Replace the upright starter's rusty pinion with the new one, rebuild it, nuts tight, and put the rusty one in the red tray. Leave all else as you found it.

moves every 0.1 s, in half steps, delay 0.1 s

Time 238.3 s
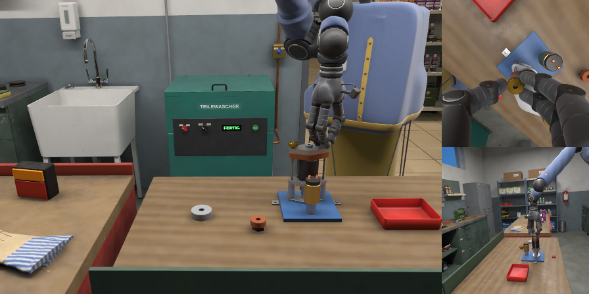C520 R573593516500600500423500436017t500477677i515516679m485517679e537436598

R503498501500564500500t500525489i500482492m500482492
R503498501500590500500t500525489i500481492m500482493
R502498499500602500500
R503496501500604500500m500483493
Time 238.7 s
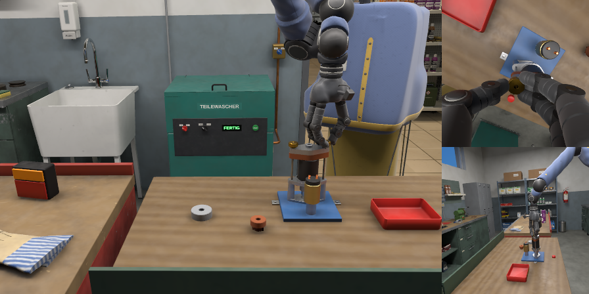C520 R573593516500600500404500473012t500480676i515515678m485514677e530441598

R503496501500604500500e466530492
R503498501500604500500
R503496501500606500500
R501496502500606500500e468532492
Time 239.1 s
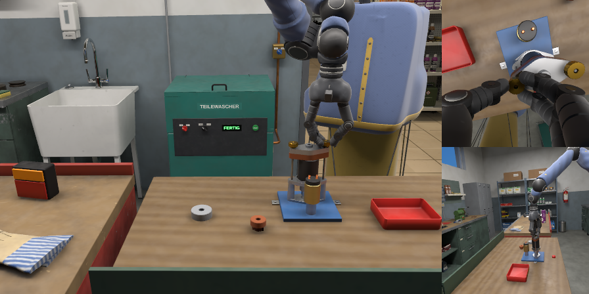C520 R573593516500600500411500546012t500480676i515515678m485514678e522447596

R503496501500604500500
R503496501500604500500
R503496501500604500500e470532491
R504498502500604500500
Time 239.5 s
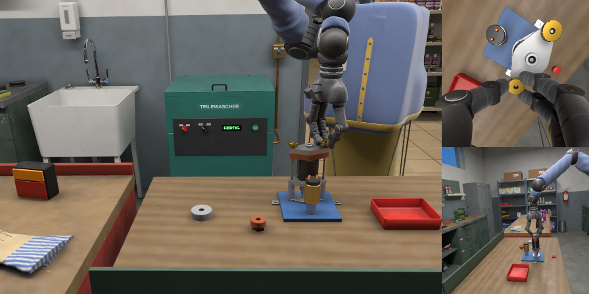C520 R573593516500600499467501594012t500480677i515514678m485514678e515453595

R504496502500606500500e476530492
R504496502500604500500
R504496502500602500500e478532493
R504496502500600500500
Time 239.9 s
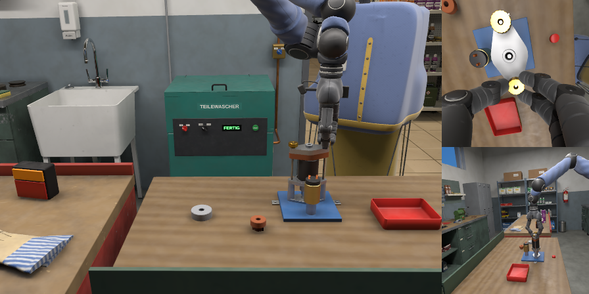C520 R573593516500600499540501592012t500480677i515514678m485514678e510459594

R506496501500600500500e478530493
R506496501500600500500
R506496501500600500500e480530492
R506496501499600498500e482528495
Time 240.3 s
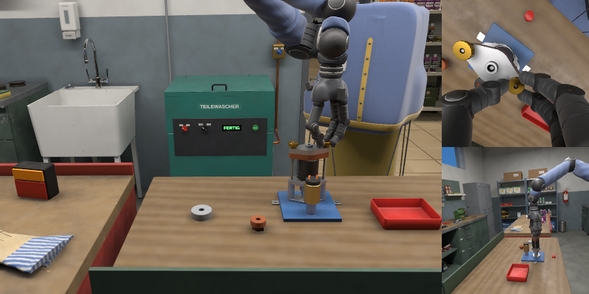C520 R573594516499600500591501541012t500480677i515514678m485514678e505466592

R504496499499600498500
R504496499500600500500
R504496499500600500500e487528492
R506496498500600500500
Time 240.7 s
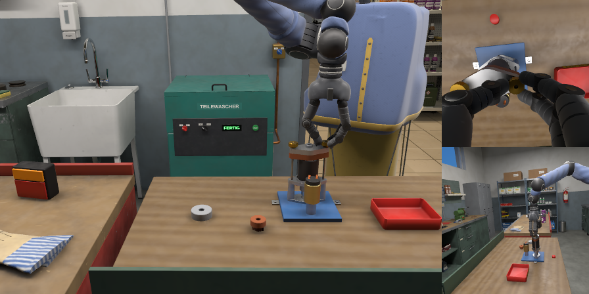C520 R573594516500600500595500470012t500480677i515514678m485514678e501472591

R504496499500600500500e487524495
R504496499499600498500
R504496499499600498500
R503496498500600500500e488526493
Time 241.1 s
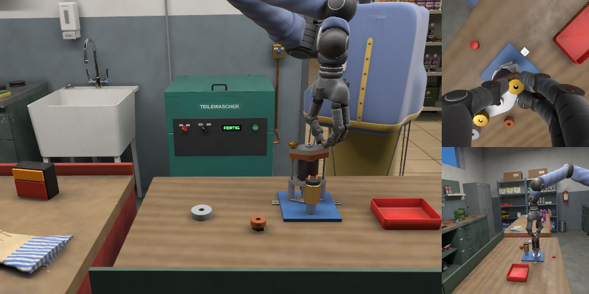C520 R573594516500600500552500415012t500480677i515514678m485514678e499477590

R503496498500600500500
R503496498500572500500
R503496498500532500500
hold
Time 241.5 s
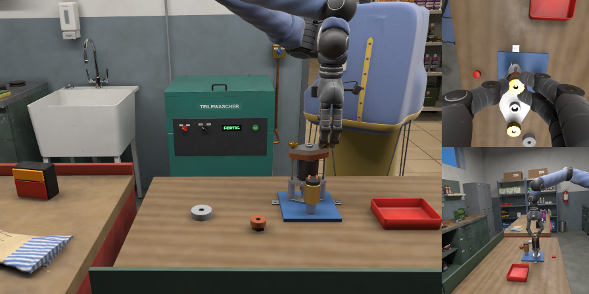C520 R573594516500600500490500401012t500480677i515514678m485514678e496482589

hold
R503494498t500516494i500488495m500489496e503486505
R503492498500496500500t500504499i500497499m500497499e510474508
R503488498500492500500t500499500i500501500m500501500e511468509
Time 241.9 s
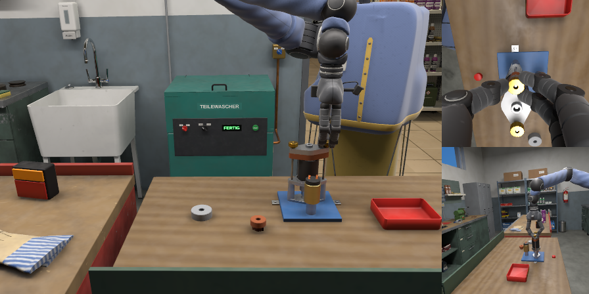C520 R573594516500600500486500401012t500479677i515514678m485514678e497481589

R504486499500484500500t500498500i500502500m500502500e511468509
R503488501498452501500t500498499i500504500m500504500e511470509
R503494501498420501500t500496499i500507500m500507500e511476509
R503498501500404500500t500494499i500509500m500509500
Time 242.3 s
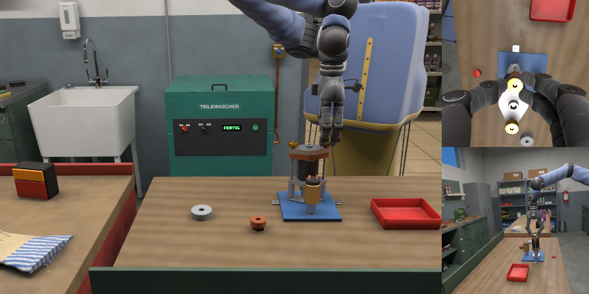C520 R573592516500600500503500400018t500476677i515516678m485517678e500474591

R503498501500402500500t500496500m500507500e513478505
R503498501500402500500t500500501
R503498501500400500500t500502500m500501500e515474504
R503498501501402502500e507488500
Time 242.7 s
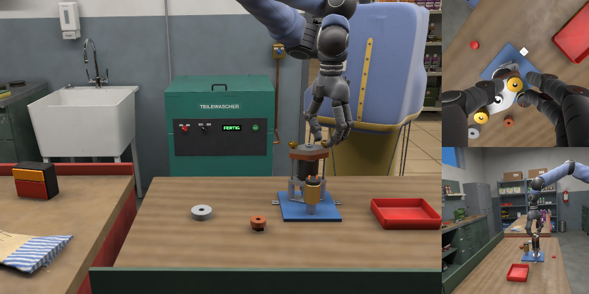C520 R573592516500600500567500425031t500471677i515525678m485525678e503469592

R504498502499404503500
R503500501500406500500
R503498501500404500500
R503496501500400500500e516476506
